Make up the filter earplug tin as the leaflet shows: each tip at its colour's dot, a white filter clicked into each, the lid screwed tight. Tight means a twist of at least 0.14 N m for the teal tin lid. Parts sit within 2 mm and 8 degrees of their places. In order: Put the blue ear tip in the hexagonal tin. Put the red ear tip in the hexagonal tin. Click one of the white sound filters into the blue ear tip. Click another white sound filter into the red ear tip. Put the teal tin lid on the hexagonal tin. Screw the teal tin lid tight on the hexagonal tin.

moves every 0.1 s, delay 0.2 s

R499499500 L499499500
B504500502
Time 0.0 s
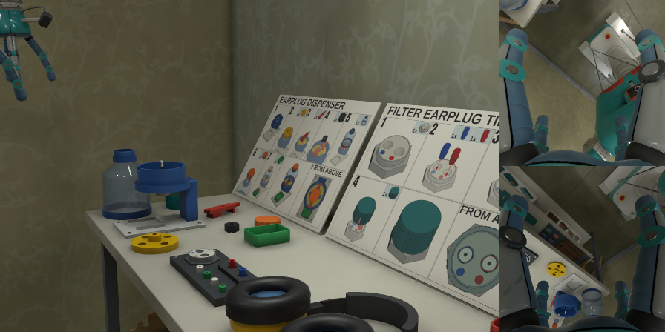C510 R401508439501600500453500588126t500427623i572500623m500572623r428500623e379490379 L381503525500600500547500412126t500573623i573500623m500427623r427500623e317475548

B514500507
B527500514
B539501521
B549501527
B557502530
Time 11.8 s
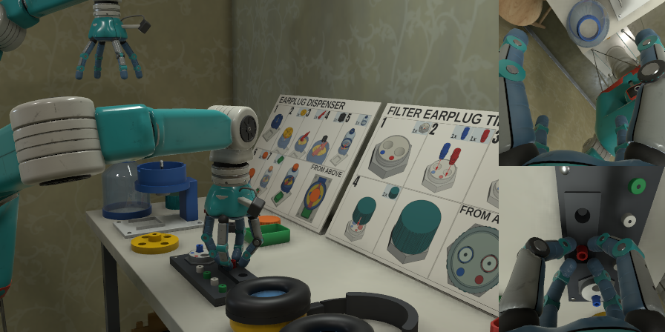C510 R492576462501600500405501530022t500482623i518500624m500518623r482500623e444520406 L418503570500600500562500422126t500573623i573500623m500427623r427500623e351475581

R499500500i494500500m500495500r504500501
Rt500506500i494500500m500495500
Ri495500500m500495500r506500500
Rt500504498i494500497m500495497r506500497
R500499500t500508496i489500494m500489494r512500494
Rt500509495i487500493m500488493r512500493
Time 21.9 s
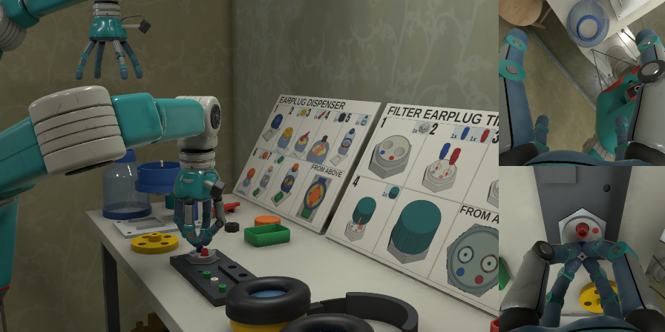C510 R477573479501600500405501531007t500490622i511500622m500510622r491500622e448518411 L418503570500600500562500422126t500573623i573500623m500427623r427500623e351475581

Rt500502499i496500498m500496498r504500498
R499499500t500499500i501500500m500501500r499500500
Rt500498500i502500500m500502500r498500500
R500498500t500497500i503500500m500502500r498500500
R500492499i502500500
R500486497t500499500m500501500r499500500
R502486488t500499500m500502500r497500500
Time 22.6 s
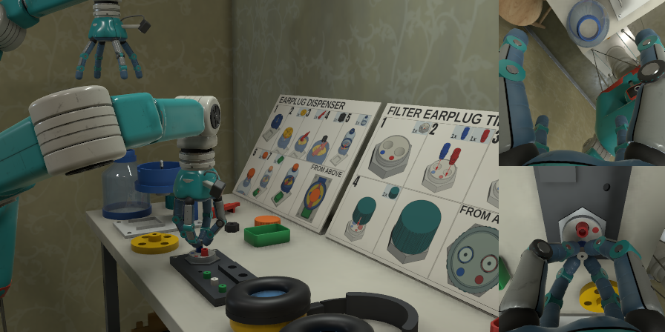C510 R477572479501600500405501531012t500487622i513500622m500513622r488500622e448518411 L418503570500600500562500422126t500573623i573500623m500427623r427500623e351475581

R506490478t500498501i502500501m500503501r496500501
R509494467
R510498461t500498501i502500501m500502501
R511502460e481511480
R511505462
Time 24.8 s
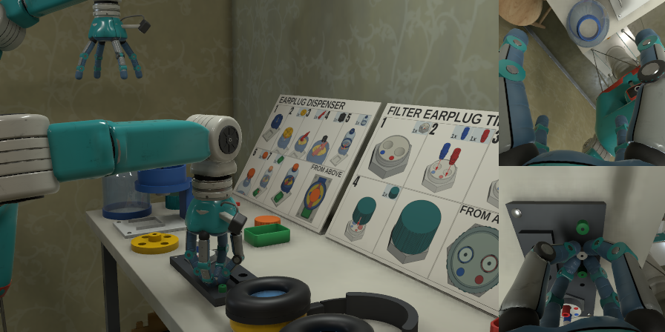C510 R485578449501600500405501531010t500489623i512500623m500512623r489500623e433524397 L418503570500600500562500422126t500573623i573500623m500427623r427500623e351475581

R499495500m500492496
R500488500
R499481503t500506497i490500495r509500495
R497476510
R495476519
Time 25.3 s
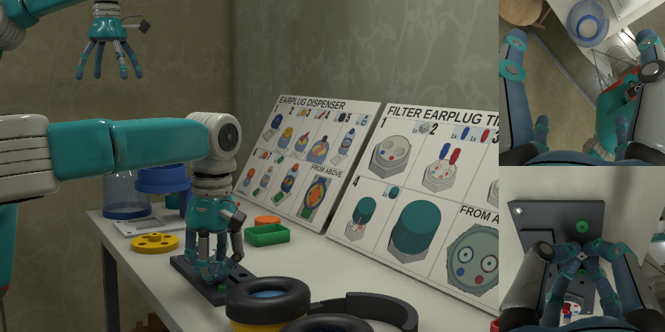C510 R485576449501600500405501531008t500489622i511500622m500510622r490500622e433524397 L418503570500600500562500422126t500573623i573500623m500427623r427500623e351475581

R493480529
R492486534
R491492533
R492496529
R493499525
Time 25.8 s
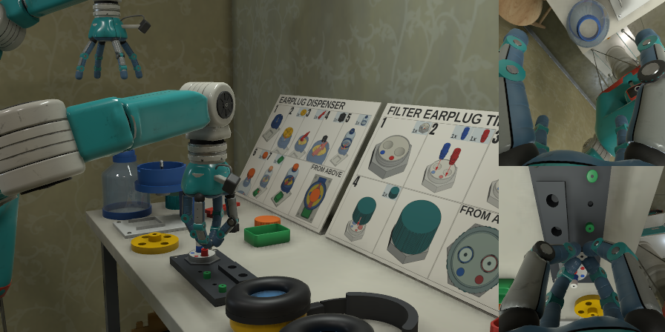C510 R482566461501600500405501531008t500489622i511500622m500510622r490500622e439521402 L418503570500600500562500422126t500573623i573500623m500427623r427500623e351475581

R495501518
R497503511
R498503506
hold
R499500500
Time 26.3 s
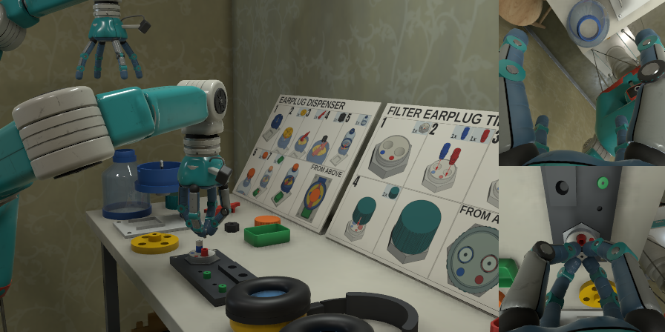C510 R479566473501600500405501531008t500489622i511500622m500510622r490500622e445518408 L418503570500600500562500422126t500573623i573500623m500427623r427500623e351475581

hold
hold
hold
R500505500
R500511500
R499512500
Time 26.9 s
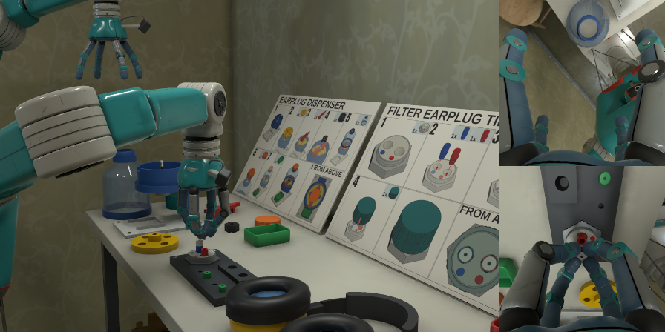C510 R479567474501600500405501531008t500489622i511500622m500510622r490500622e445518408 L418503570500600500562500422126t500573623i573500623m500427623r427500623e351475581

R499508499
R499504499i490499495m501492496r509499496
Ri490499495m501492496r509499496
Ri490499495m501492496r509499495
Ri490499495m501492496r509499495
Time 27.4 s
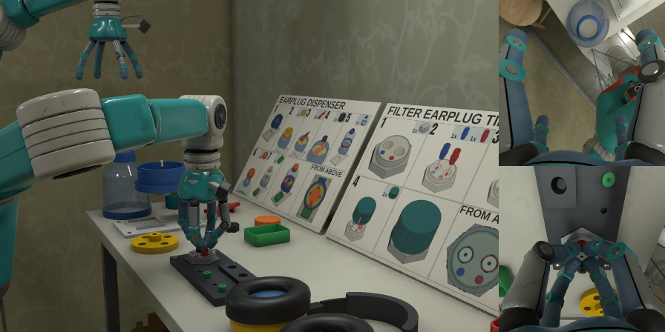C510 R479572474501600500405501531008t500489622i511500622m500510622r490500622e446518408 L418503570500600500562500422126t500573623i573500623m500427623r427500623e351475581

R499499500i490499495m501492496r509499495
R499503500i490498495m501492496r509498495
R500507500i490498495m501492496r509498495
R500509499i489498494m501492496r509498495
R500511499t500507496i488498493m501490495r511498494
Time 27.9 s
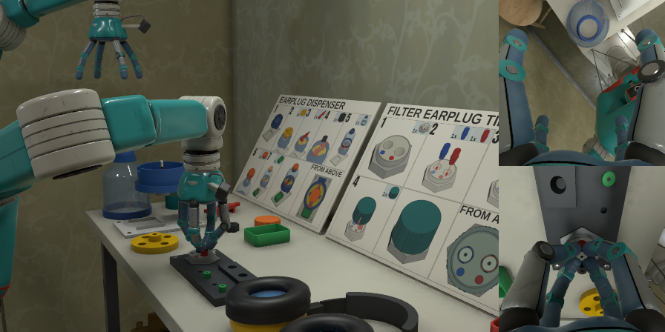C510 R479573474501600501405501531007t500490622i510500622m500510622r490500622e446518408 L418503570500600500562500422126t500573623i573500623m500427623r427500623e351475581

Rt500508495i486498492m501489494r512498493
R499508499m500487492r514500492
R499503499m500487493
R499497498
R500493499
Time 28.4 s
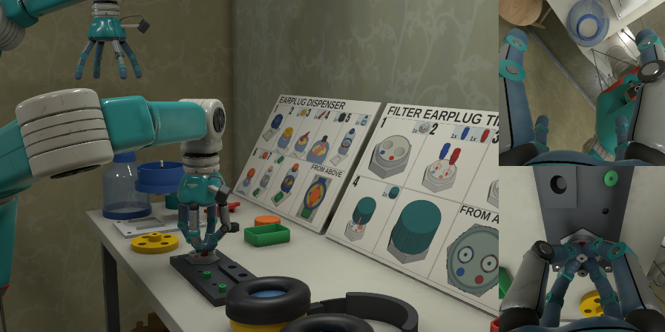C510 R479574474502600501405501531006t500490621i510500621m500509621r491500621e446519408 L418503570500600500562500422126t500573623i573500623m500427623r427500623e351475581

R500491500
R499492500t500505497i490500495m500491495r509500495
hold
hold
Rt500506498
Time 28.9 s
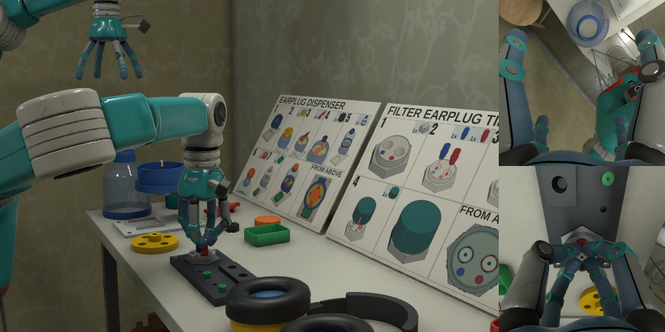C510 R479571474501600500405501531007t500490621i510500622m500510622r490500621e446518408 L418503570500600500562500422126t500573623i573500623m500427623r427500623e351475581

hold
R500502500
R500505500
R499504499
R499501499
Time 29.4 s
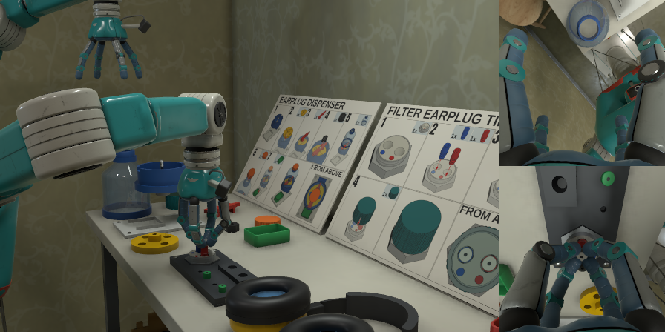C510 R479572474501600501405501531007t500489622i511500622m500510622r490500622e446518408 L418503570500600500562500422126t500573623i573500623m500427623r427500623e351475581

hold
hold
Rt500503499i495500498m500495498r505500498 L497499502
R500500500t500499500i499500500m500499500r501500500 L494499504
R500499500t500499500i501500500m500501500r499500500 L493498505
R499497499t500497500i503500500m500503500r497500500 L493498504
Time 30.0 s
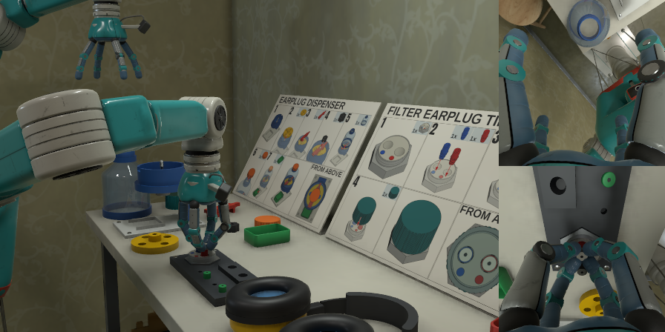C510 R479573474501600500405501531008t500489623i511500622m500510622r490500622e446519408 L417503571500600500562500422126t500573623i573500623m500427623r427500623e351474581

R499491499t500496499i504500499m500504499r496500499 L494499504
R499483500500498500500t500492500i509500500m500509500r491500500 L493499505
R499474503500486500500t500484501i517500501m500517501r483500501 L493499505
R498467507500472500500t500478501i523500501m500524501r476500501 L494498505
R496461516500466500500t500477500i524500501m500524501r476500501 L494498505
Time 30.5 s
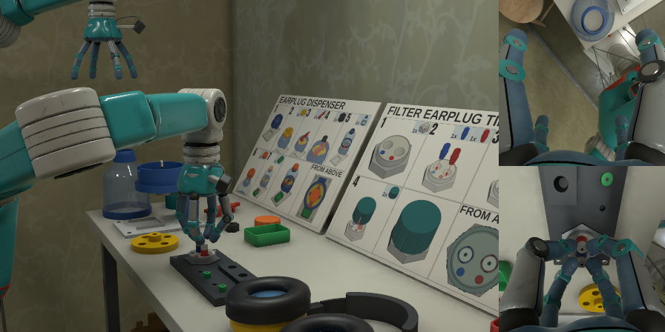C510 R479568474501600500404500527021t500482622i517500622m500516622r484500622e446518408 L414503573500600500562500422126t500573623i573500623m500427623r427500623e347473584

R493460525500465500500i517500500e512485521 L493499504
R491462535500465500500m500510500r490500500 L493499505
R489466541500465499500 L493498505
R488473545499466500500 L494499504
R488477547500466500500 L494499504
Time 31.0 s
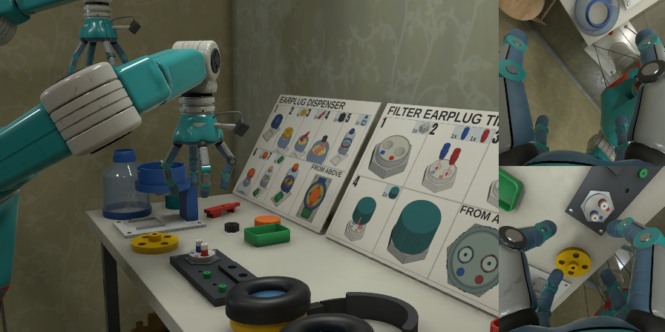C510 R476548487501600501406501465072t500457623i543500623m500542623r458500623e451512417 L411503576500600500562500422126t500573623i573500623m500427623r427500623e343471587

R487481549500465500500 L493498505
R487484550500465500500e510485546 L493498505
R487487551500465500500e507486547 L493499504
R486489551500466500500 L494499504
R486492552501466500500 L494498504
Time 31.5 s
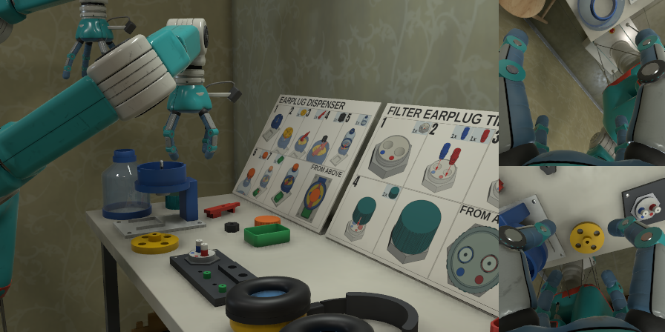C510 R469538513500600500447500415074t500457623i543500623m500543623r457500623e458503440 L408503579500600500562500422126t500573623i573500623m500427623r427500623e340471590

R487494552501465500500 L493499505
R487496552500465499500 L493499505
R486498551500466499500 L493498505e496502509
R486500552500465500500 L494498504e496502510
R486502552500465500500 L494499504
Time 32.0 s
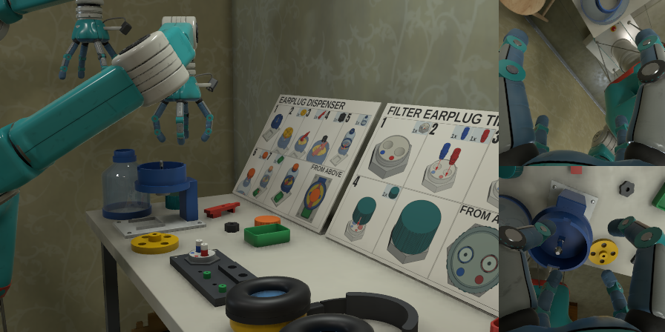C510 R462535542501600500510499400074t500457623i543500623m500543623r457500623e460500468 L404503581500600500562500422126t500573623i573500623m500427623r427500623e337470593

R486505552501465500500 L493498504
R486509551501465500500 L493498504
R487515549500465499500 L493499504
R488522544500465499500 L493499504
R492532529500465500500 L493498504
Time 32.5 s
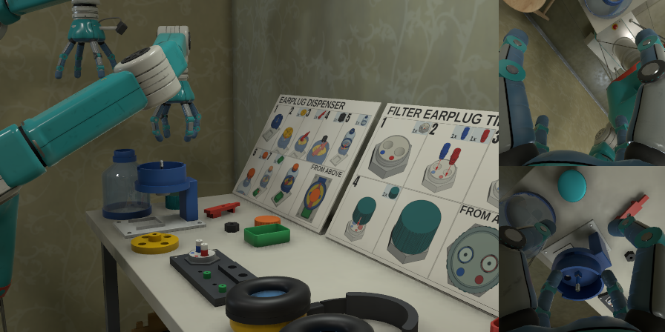C510 R454539570500600500568500427074t500457623i544500623m500543623r457500623e453504497 L401503584500600500562500422126t500573623i573500623m500427623r427500623e334470596

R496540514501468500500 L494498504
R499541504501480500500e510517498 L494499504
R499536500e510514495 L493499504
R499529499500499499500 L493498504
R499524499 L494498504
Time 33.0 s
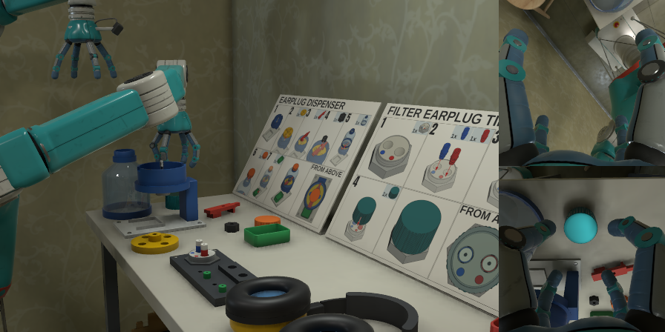C510 R452559581500600500595500469074t500457623i544500623m500543623r457500623e451514509 L398503587500600500562500422126t500573623i573500623m500427623r427500623e331470599

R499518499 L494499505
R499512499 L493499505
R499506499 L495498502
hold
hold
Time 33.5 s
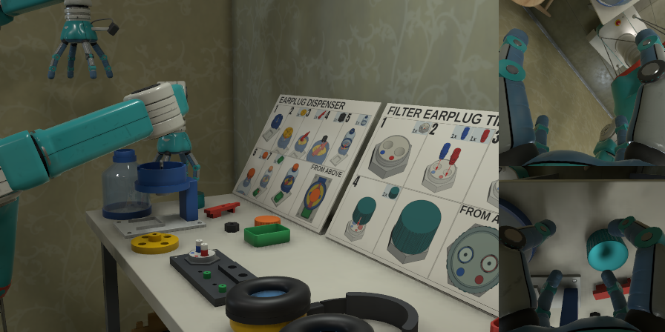C510 R451570581501600500595499469074t500457623i544500623m500543623r457500623e454520508 L395503590500600500562500422126t500573623i573500623m500427623r427500623e327470601

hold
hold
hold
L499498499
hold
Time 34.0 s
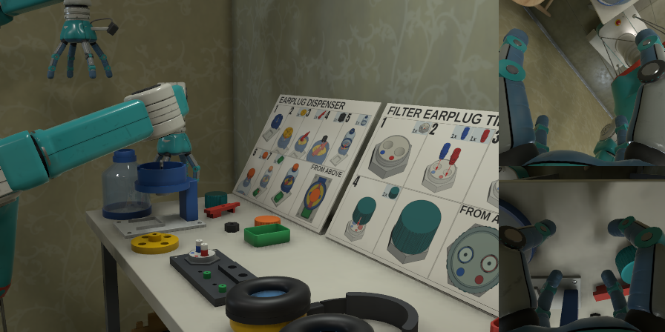C510 R451570581501600500595499469074t500457623i544500623m500543623r457500623e454520508 L395503590500600500562500422126t500573623i573500623m500427623r427500623e327470601

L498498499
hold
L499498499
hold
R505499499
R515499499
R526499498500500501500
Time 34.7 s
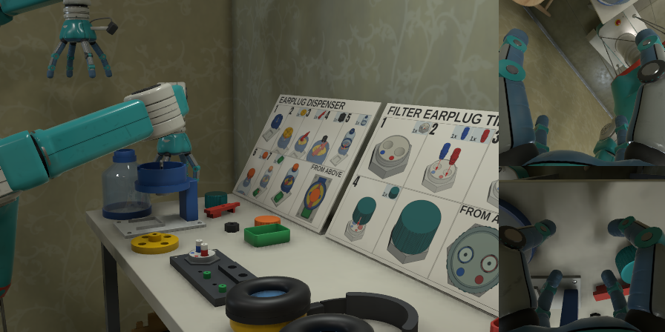C510 R452570581501600500595499469074t500457623i544500623m500543623r457500623e454520508 L395502589500600500562500422126t500573623i573500623m500427623r427500623e327470601

R533500497
R535500497
R533500498
R528501498
R523502498
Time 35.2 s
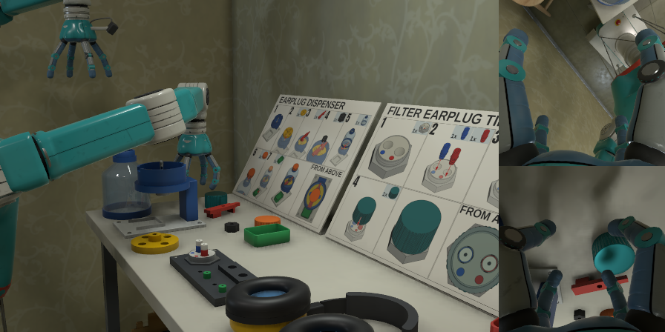C510 R466570580500600500595500469074t500457623i544500623m500543623r457500623e454522508 L395502589500600500562500422126t500573623i573500623m500427623r427500623e327470601

R516506498
R507511499
R501514500
R499513500
R499509499
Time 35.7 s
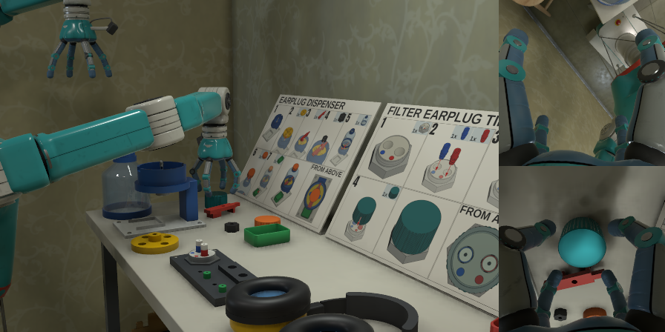C510 R476574579500600500595500469074t500457623i544500623m500543623r457500623e454526510 L395502589500600500562500422126t500573623i573500623m500427623r427500623e327470601

hold
hold
R499498500
hold
Rt500505500i495500500m500495500r505500500
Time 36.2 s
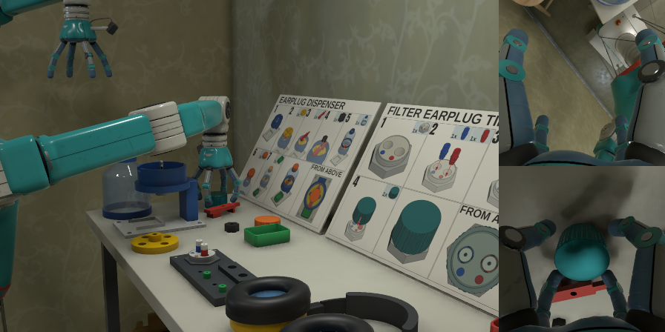C510 R476578579500600500595500469074t500457623i544500623m500543623r457500623e455528510 L395502589500600500562500422126t500573623i573500623m500427623r427500623e327470601

R498498500
Rt500505500i495500500m500495500r505500500
Rt500505500i495500500m500495500r505500500
Rt500505500i495500500m500495500r505500500
Rt500505500i495500500m500495500r505500500
Rt500505500i495500500m500495500r505500500
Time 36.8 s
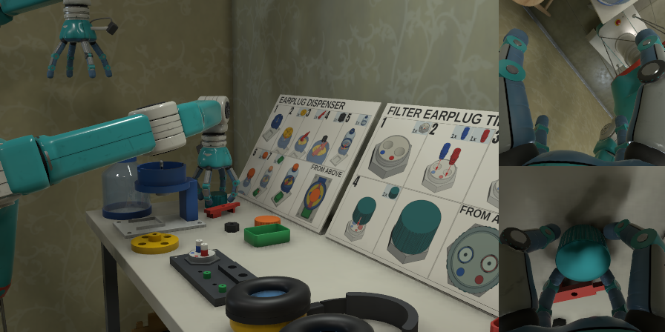C510 R476578580500600500595500469061t500463623i538500623m500538623r462500623e455528510 L395502589500600500562500422126t500573623i573500623m500427623r427500623e327470601

Rt500505500i495500500m500495500r505500500
R500495500t500505500i495500500m500495500r505500500
R500487500t500501500i499500500m500499500r501500500
R501478498t500504499i493500498m500493498r507500498
R504470494t500509497i486500496m500486496r513500496
R512468484t500512496i482500494m500482494r518500494
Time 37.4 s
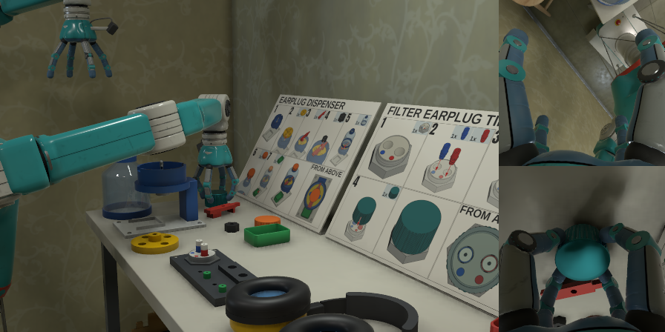C510 R476576580500600500595500469052t500468623i533500624m500533624r467500623e454527510 L395502589500600500562500422126t500573623i573500623m500427623r427500623e327470601

R520470472t500512496
R523476461
R523482454
R520487449
R516490446
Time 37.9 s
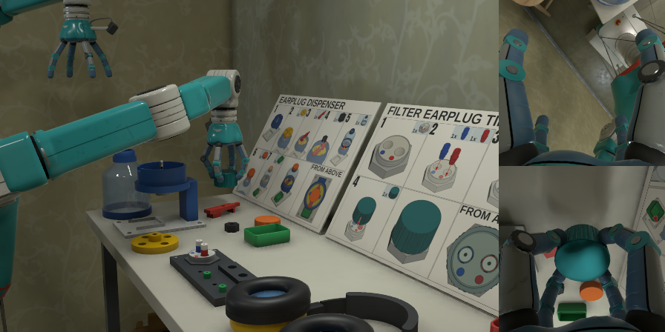C510 R484562569500600500595500469049t500469623i531500623m500532623r469500623e458520501 L395502589500600500562500422126t500573623i573500623m500427623r427500623e327470601

R511493446500495500500
R507496446500487500500
R504497444499481500500e506497445
R500498444499480500500e501496445
R496499445500480501500
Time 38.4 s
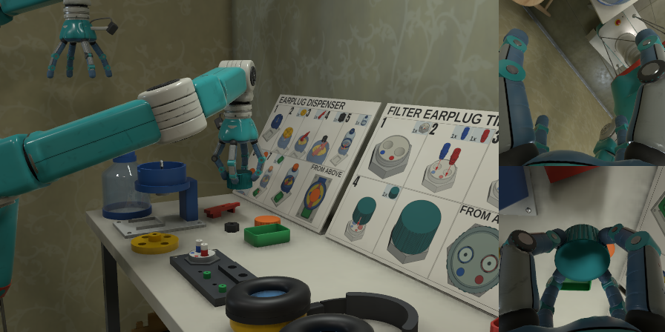C510 R492558540501600501597499478049t500469623i531500623m500532623r469500623e467517472 L395502589500600500562500422126t500573623i573500623m500427623r427500623e327470601

R494500445500479501500
R491501445499479500500
R487502446499479500500
R485503447500479500500
R484504450500480500500
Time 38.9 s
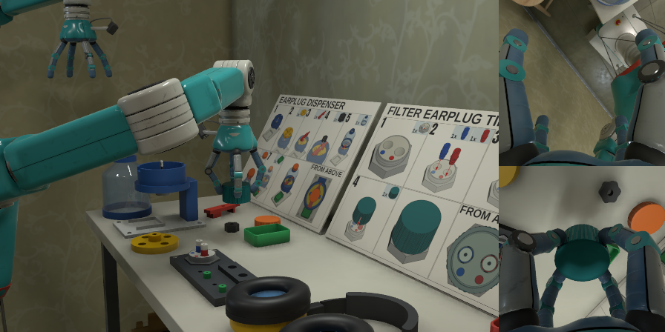C510 R491558511501600500599499516049t500469623i531500623m500532623r469500623e465517443 L395502589500600500562500422126t500573623i573500623m500427623r427500623e327470601

R483504455499480500500
R483505461499479501500
R485505468500479501500
R487505474500479500500
R489506481499483500500
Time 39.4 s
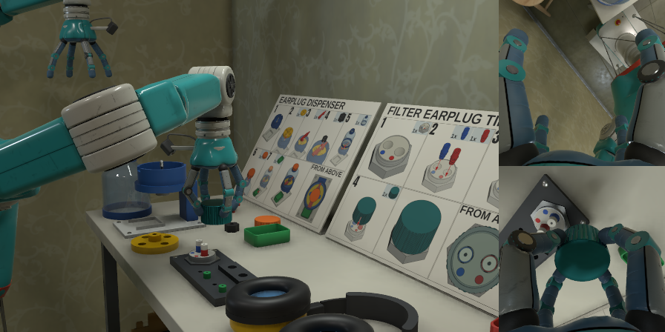C510 R482561485501600500585499553049t500469623i531500623m500532623r469500623e454518418 L395502589500600500562500422126t500573623i573500623m500427623r427500623e327470601

R493507489499489500500
R497505494500494500500
R498502497
hold
hold
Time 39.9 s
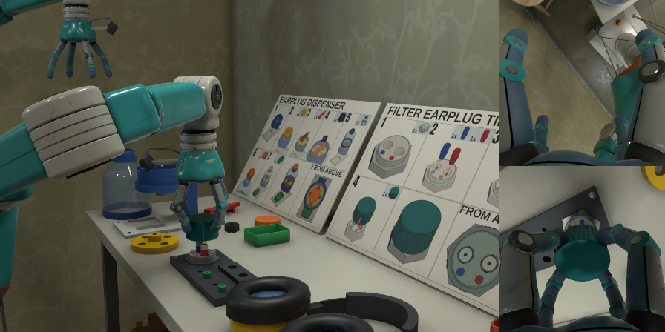C510 R478565476502600500568499573049t500469623i531500623m500532623r469500623e447518410 L395502589500600500562500422126t500573623i573500623m500427623r427500623e327470601

hold
R500505500500492500500
R500512500500485500500
R500515499500483500500
R500513499500484500500
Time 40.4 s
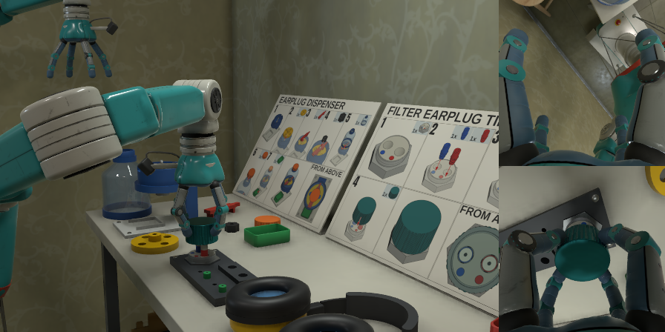C510 R478567476501600501562499579049t500469623i531500623m500532623r469500623e447518409 L395502589500600500562500422126t500573623i573500623m500427623r427500623e327470601

R500509499500490500500
R499507500500496500500
R499503500
hold
hold
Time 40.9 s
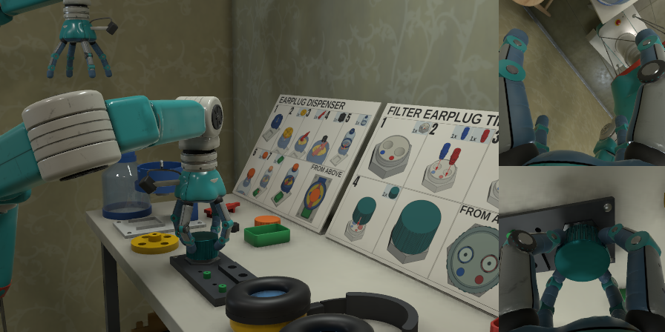C510 R478573476501600501546499589049t500469623i531500623m500532623r469500623e447519409 L395502589500600500562500422126t500573623i573500623m500427623r427500623e327470601

hold
R499501500500523500500
R499501500500545500500
R499501500501553500500
R499501500501554500500
R499501500501555501500
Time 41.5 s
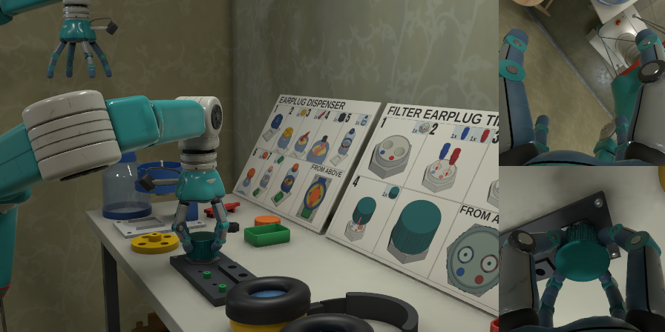C510 R478573476501600500571499570049t500469623i531500623m500532623r469500623e447519409 L395502589500600500562500422126t500573623i573500623m500427623r427500623e327470601

R499501500500555501500
R499501500500555500500
R499501500500555500500
R500501500501555500500
R500501500501554500500
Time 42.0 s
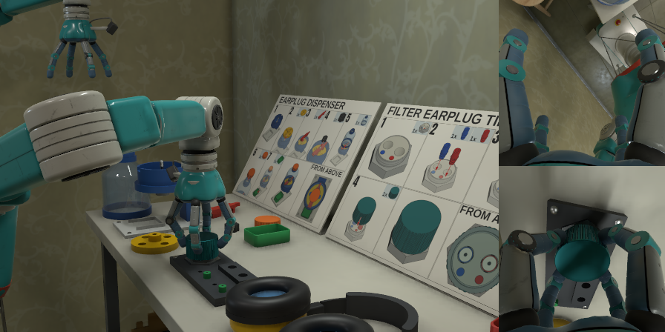C510 R478573476501600500598499479049t500469623i531500623m500532623r469500623e447519410 L395502589500600500562500422126t500573623i573500623m500427623r427500623e327470601

R499501500501555500500
R499501500500555500500
R500501500500554501500
R500501500501554501500
R499501500501555500500
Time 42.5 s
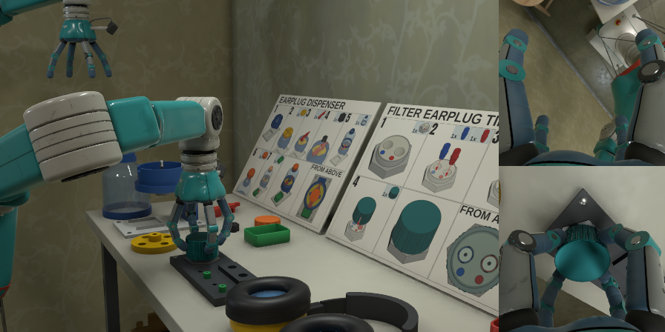C510 R478573476501600500535500406049t500469623i531500623m500532623r469500623e447520410 L395502589500600500562500422126t500573623i573500623m500427623r427500623e327470601

R499501500500555500500
R500501500500555500500
R500501500500555500500
R500501500501554500500
R500501500501555500500
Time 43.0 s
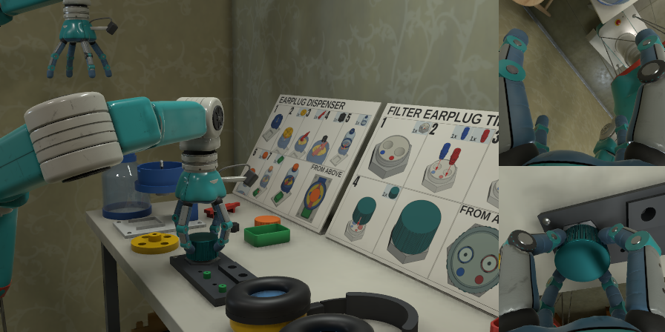C510 R478573476501600501440501420049t500469623i531500623m500532623r469500623e447520410 L395502589500600500562500422126t500573623i573500623m500427623r427500623e327470601

R500501499501555500500
R500501500500554501500
R499501500500555501500
R499501500500555500500
R499501499501555500500
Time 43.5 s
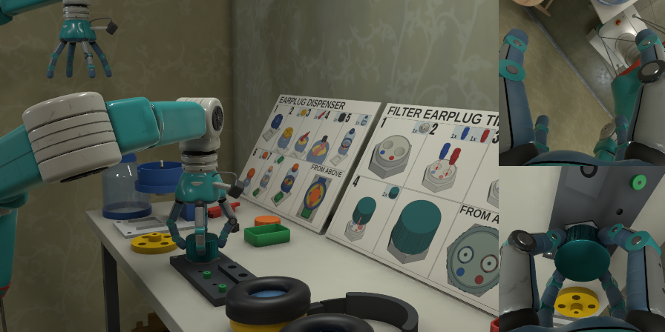C510 R478573476501600501400501507049t500469623i531500623m500532623r469500623e447520409 L395502589500600500562500422126t500573623i573500623m500427623r427500623e327470601

R499501499501554500500
R500501500500555500500
R500501500500554501500
R499501500501555501500
R499501500501551500500
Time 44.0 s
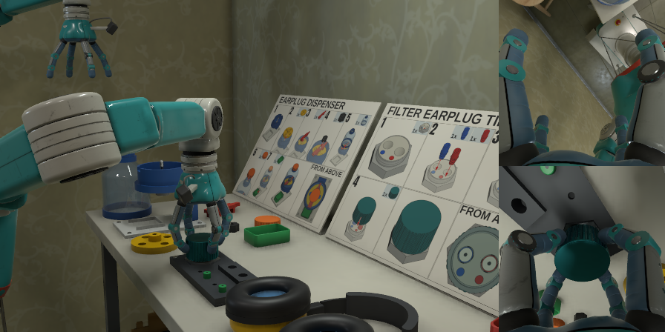C510 R478574476501600501452500588049t500469623i531500623m500532623r469500623e447520409 L395502589500600500562500422126t500573623i573500623m500427623r427500623e327470601

R499501500500533500500
hold
hold
hold
R500500500t500506498i492500498m500492498r508500498
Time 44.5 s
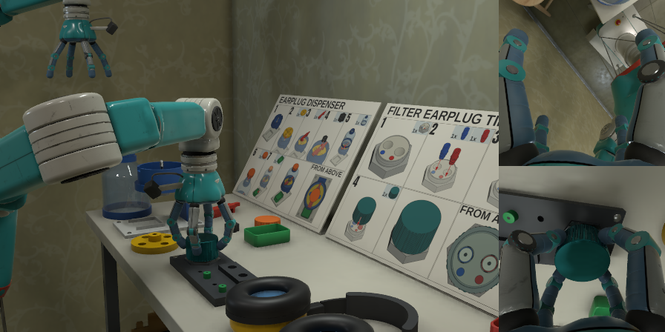C510 R478574476501600501518499598049t500469623i531500623m500532623r469500623e447520409 L395502589500600500562500422126t500573623i573500623m500427623r427500623e327470601

Rt500499500i499500500m500499500r501500500
R500499500t500498500i501500500m500501500r499500500
R500499500500497500500t500497500i502500500m500503500r497500500
R499499500500478500500t500497500i503500500m500504500r496500500
R499499499500457500500t500497500i504500500m500504500r496500500
R500499499500447500500m500502500
R500499500500446500500t500498500m500501500
